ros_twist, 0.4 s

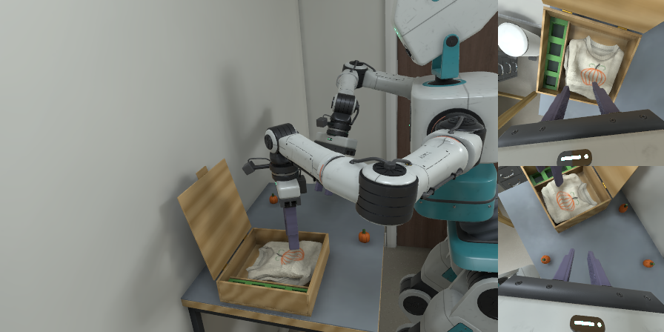R 382 99 139, 21 33 -92, 83 -56 -1, 33. L 406 345 121, 0 0 -100, 43 -90 0, 57. Base. Camera 120 1075 609, 43 -83 -34, -90 -41 -14

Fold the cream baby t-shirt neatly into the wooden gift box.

right_twist: {linear: {x: 0.001, y: 0.077, z: -0.005}, angular: {x: 0.05, y: -0.03, z: 0.30}}
right_gripper: {position: 0.033}
left_twist: {linear: {x: -0.011, y: 0.010, z: -0.005}, angular: {x: 0.00, y: 0.02, z: 0.54}}
left_gripper: {position: 0.051}
cmd_vel: {linear: {x: 0.000, y: 0.000}, angular: {z: 0.000}}
